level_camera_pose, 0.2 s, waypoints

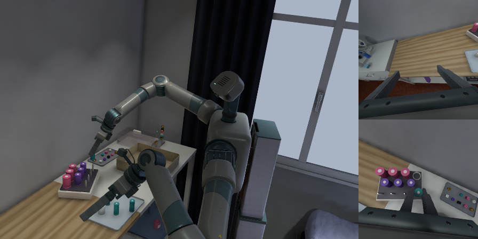R -401 882 1626, -44 90 5, 10 -1 100, 24. L -210 689 890, -68 73 -1, 21 22 95, 128. Base. Camera 1059, 4 36 93, 99 -10 0
R400721656456590505510499600024 L447672473432573499521522595128 B500500500

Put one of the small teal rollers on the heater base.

R400725657456590505510499600000 L447672473432573498521522595128
